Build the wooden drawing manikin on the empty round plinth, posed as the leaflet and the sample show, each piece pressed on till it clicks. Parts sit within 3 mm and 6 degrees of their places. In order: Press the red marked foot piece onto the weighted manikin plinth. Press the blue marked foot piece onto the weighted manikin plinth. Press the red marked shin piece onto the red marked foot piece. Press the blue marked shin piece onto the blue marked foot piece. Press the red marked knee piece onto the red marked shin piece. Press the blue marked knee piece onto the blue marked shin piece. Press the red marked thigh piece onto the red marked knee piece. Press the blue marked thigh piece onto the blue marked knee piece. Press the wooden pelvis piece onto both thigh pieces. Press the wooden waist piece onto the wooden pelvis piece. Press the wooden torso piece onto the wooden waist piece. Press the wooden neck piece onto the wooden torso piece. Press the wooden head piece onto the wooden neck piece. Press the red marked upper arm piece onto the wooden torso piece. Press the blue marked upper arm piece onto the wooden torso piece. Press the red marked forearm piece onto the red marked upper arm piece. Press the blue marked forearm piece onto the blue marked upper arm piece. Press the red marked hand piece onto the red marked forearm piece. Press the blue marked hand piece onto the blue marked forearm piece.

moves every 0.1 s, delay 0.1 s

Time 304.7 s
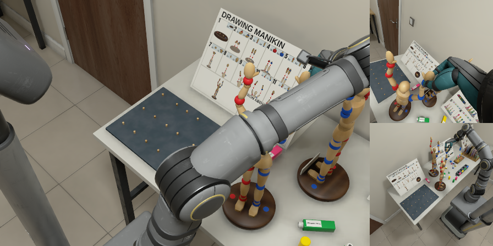C549 R554644400465593514538500592000t514531605i513548606m505537555e499629334

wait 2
R500501499501500500500
R500503497503502499500
R500504496504503499500
R500505497
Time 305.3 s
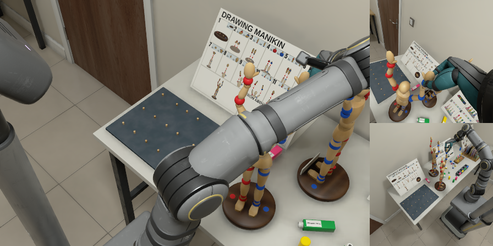C549 R554644400466593517540498592000t514531605i513548606m505537555e496628334

R500505499
R501506500
R501506500
R501505500
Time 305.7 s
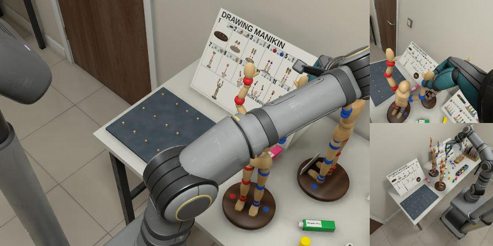C549 R554646399466592519541496591000t514531605i513548606m505537555e494628334

R500505500
hold
hold
Rt500508497
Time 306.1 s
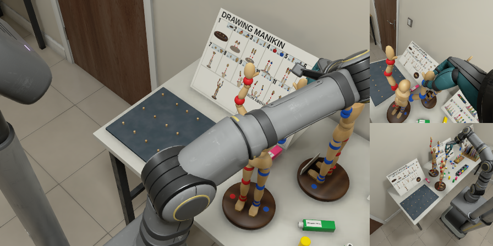C549 R554648399467592519541496591000t514531605i513548606m505537555e494628333

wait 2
R501501500500499500500
R501499501500496500500
R501497501500494499500
R501498502500492499500
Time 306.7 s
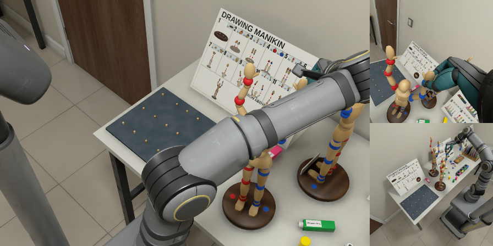C549 R554647399466592518537496593000t514531605i513548606m505537555e495628334

R501499501500492500500
R501502501
R501503500
R500503500500499500500
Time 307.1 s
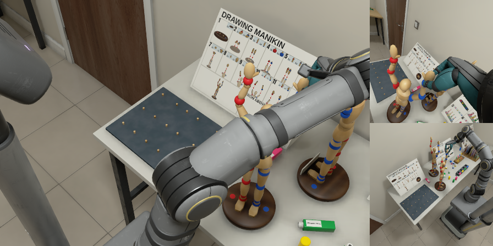C549 R554647400465593515531496595000t513531605i513548606m505537555e498629334

hold
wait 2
R501503501
R500505501
R500506501
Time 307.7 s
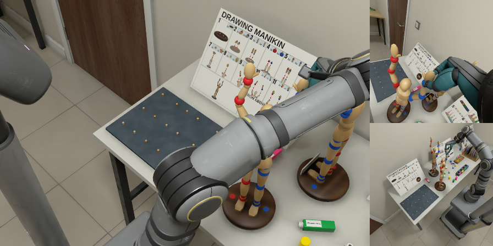C549 R554648399465593515530496595000t514531604i513548606m505537555e498629334

hold
R500506501t499507498i501492497
R500506501
hold
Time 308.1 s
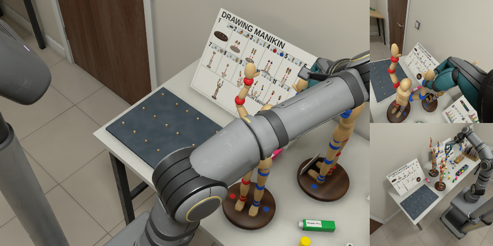C549 R554648399465593515530495595000t514531604i513548605m505537555e498629334

R501506501
R500507501
hold
hold
hold
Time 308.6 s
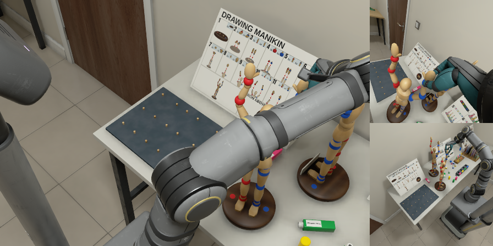C549 R554648399466593515530495595000t514531604i513548605m505537555e498629334

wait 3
R501501502t500505499i501495499
Rt500501500i500499500
Rt500499500i500501500
R500500501t500499500i500501500
R503494499t500498500i500502500
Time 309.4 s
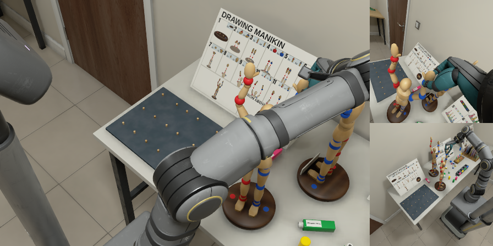C549 R554648400465593515530496595001t514530605i513549606m505537555e498629334

R507484497t500497500i500503500
R509471492t500494499i499506499m500500502
R507462486m500500504
R493467477t499496500
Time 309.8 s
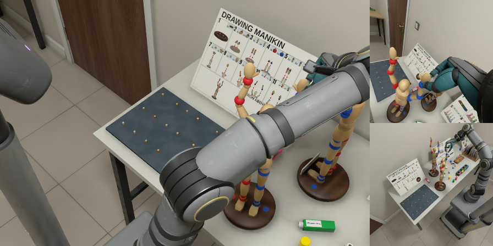C549 R556641398465593515530496595007t513526604i513553605m506537556e503630334

R478479469i500501500m500501503
R466493466m500500502
R465503469
R474511477m500500502
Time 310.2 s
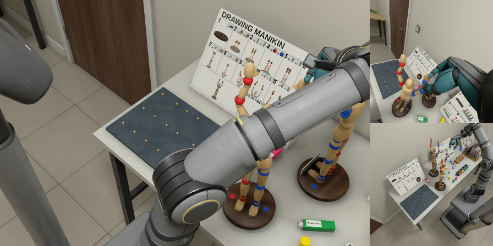C549 R548634387466593515530496595011t513523605i513556605m506537559e490627333

R484514486
R493511493m500500502
R498506498
hold
